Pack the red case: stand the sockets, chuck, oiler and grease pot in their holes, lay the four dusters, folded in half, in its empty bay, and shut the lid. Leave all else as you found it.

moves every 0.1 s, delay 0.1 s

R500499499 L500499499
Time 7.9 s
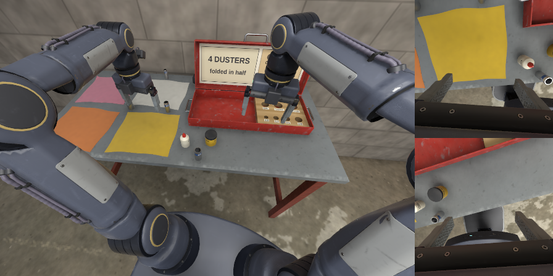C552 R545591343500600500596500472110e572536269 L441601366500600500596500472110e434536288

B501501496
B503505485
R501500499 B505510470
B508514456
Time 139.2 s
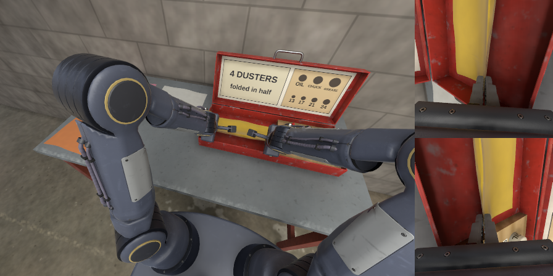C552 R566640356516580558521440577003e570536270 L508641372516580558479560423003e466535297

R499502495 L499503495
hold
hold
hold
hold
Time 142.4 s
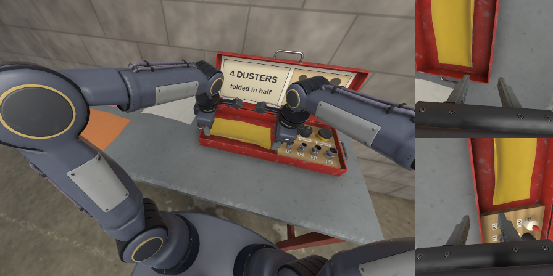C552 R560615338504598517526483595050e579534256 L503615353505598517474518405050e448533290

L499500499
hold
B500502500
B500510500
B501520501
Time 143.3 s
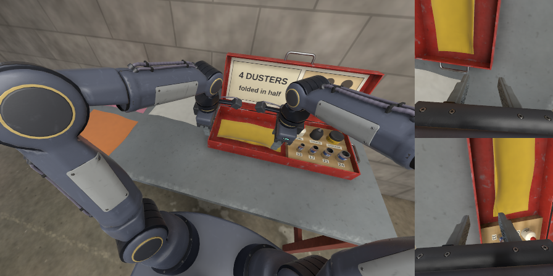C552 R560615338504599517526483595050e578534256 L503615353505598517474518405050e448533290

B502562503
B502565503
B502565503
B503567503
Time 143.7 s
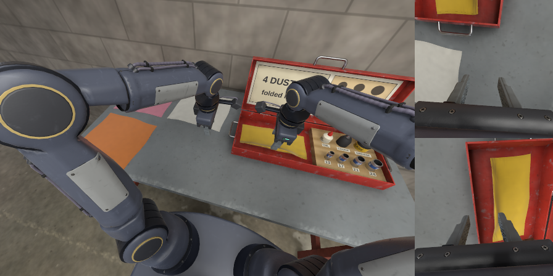C552 R560615338505599517526483595050e579534256 L503615353505598517474518405050e448533289

B503566503
B502563503
B502557503
B502551503
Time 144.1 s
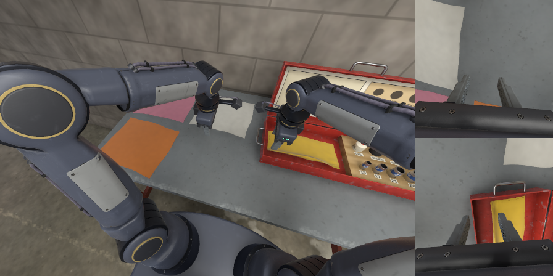C552 R561615338505599516526483595050e579534256 L503615353505598517474518405050e449533289

B502544502
B501534502
B501524501
B500514501
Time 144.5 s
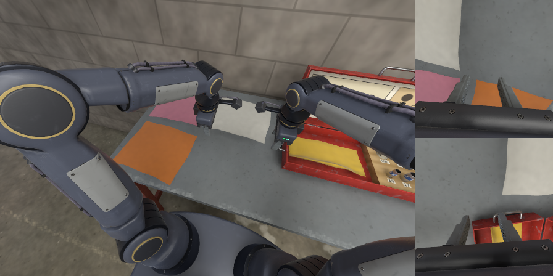C552 R561615338505599516526483595050e579534256 L503615353505598517474518405050e449533289

hold
hold
L501499499
hold
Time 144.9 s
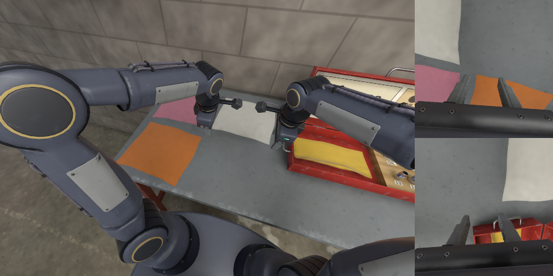C552 R561615338505599517526483595050e579534256 L503615353505598517474518405050e448533289

hold
hold
hold
R504506509499501500500 L504505512498501501500
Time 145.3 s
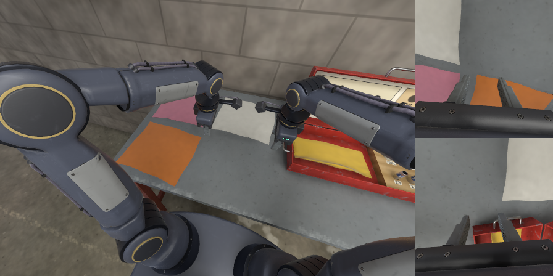C552 R560615338505599517526483595050e579534256 L503615353505598517474518405050e448533289

R508513519497502501500 L509511525496502501500
R511516525496502501500 L511516531496503501500
R510515524497502501500 L511515529497503501500
R509514524497502501500 L511514528497502501500
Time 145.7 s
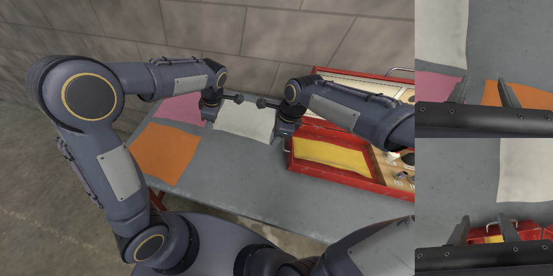C552 R564620346504599512529487595050e578536265 L506620364504599512471513405050e456535298

R509515525497502501500 L511515529497502501500
R509516526498502501500 L510516530498502501500
R509516527498502501500 L510516530498501501500
R509516528498501501500 L510516530498501501500
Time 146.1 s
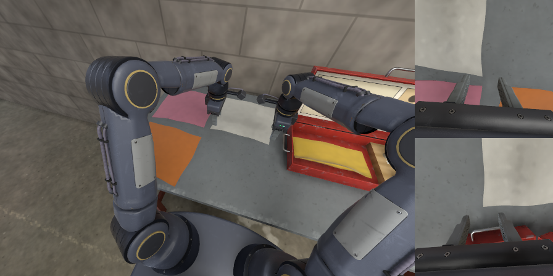C552 R568627358503600507532492594050e577542278 L511627377502600507468508406050e466541311

R510517530498501501500 L510518532498501501500
R510518532498501501500 L510518533498501501500
R510518532498501501500 L511518533498501500500
R509517528 L510517530499501500500
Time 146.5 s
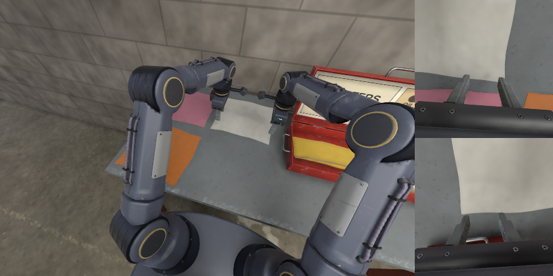C552 R572635371501600503534497594050e577551293 L516635391501600503466503406050e474552324

R508515525499500500500 L508515526499500501500
R507513521499500500500 L506512521
R505511517499500500500 L505511517499500500500
R504509513499500500500 L504509513
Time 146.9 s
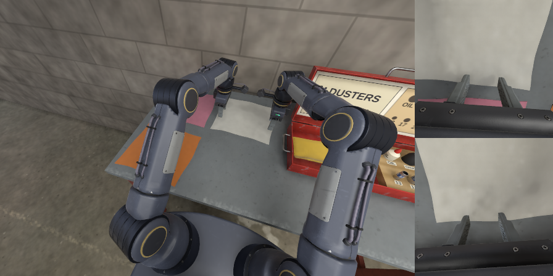C552 R575642382500600501534499594050e576563304 L519642402500600501466501406050e481565333

R503507511 L504508511
R502506507 L503506507500500500500
R501504504 L501504504
L500501501
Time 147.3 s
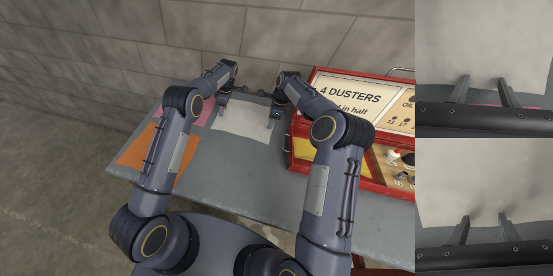C552 R577645386500600500534500594050e575570309 L520645407500600500466500406050e484573338

R500500500
L500499499
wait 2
R500502499 L500501500
R500504500 L500504500
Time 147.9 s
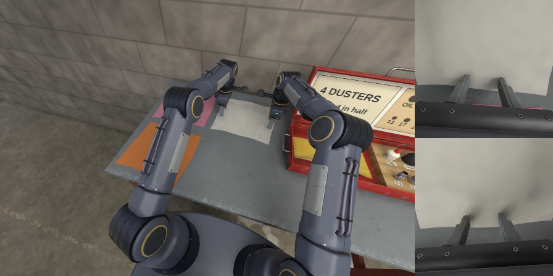C552 R577646387500600500534500594050e575571310 L521646407500600500466500406050e484575338

R500504500 L500504500
R500502499 L500502499
L500501499
R500502499500500500490 L500502499500500500490
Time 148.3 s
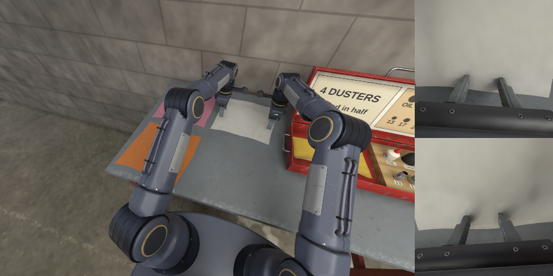C552 R577647387500600500534500594050e575572310 L521647408500600500466500406050e485576339

R500501499500500500490 L500502499500500500490
R500501499500500500490 L499501499500500500490
L500501499500500500490
R500502499500500500490 L500502499500500500490
R500502499500500500490 L500501499500500500490
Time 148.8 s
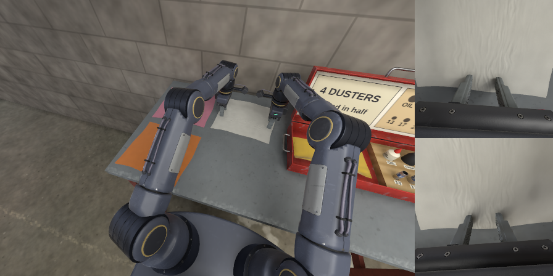C552 R577647387500600500534500594041e575572310 L521647408500600500466500406041e485576339

R500501499500500500490 L500501499500500500490
R500501499500500500490 L499501499500500500490
R500501499500500500490 L499501499500500500490
R500501499500500500490 L499502499500500500490
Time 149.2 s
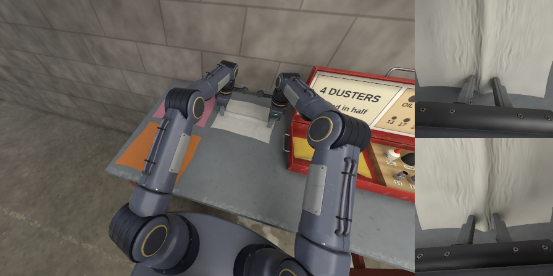C552 R577647387500600500534500594028e575572310 L521647408500600500466500406031e485576339

R500501499500500500490
R500501499500500500490 L500501499
R500501499500500500491 L500501499500500500490
R500502499500500500494 L499501499500500500490
